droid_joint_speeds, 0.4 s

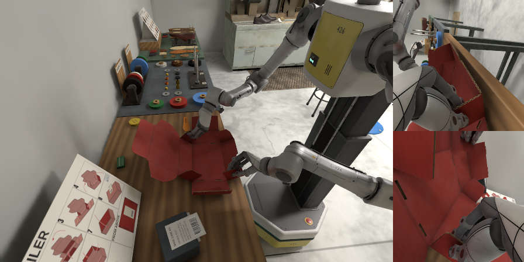R joints 21 17 -41 99 27 -48 -55, 638 -11 64, 67 1 -74, -1 100 0, 0, tips 17 42 133, 26 54 135, 7 55 134, -11 54 131. L joints -12 40 -25 127 41 -40 -73, 473 227 61, 72 0 -69, 0 100 0, 0, tips 17 -42 134, 24 -55 135, 9 -55 135, -11 -54 132. Torso joints 834. Base. Camera 636 709 715, -2 -76 -65, -100 5 -2

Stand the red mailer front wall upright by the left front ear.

[0.00, 0.00, 0.00, -0.01, 0.00, 0.00, 0.00, 1.00, 0.000, 0.000, 0.000, 0.000, 0.000, 0.000, 0.000, 0.003, 0.003, 0.000, 0.000, 0.000, 0.45, 0.18, -0.04, -0.11, 0.49, -0.51, 0.37, 1.00, 0.000, 0.000, 0.000, 0.000, 0.000, 0.000, 0.000, 0.000, 0.000, 0.000, 0.000, 0.000, 0.000, 0.000, 0.000, 0.000]
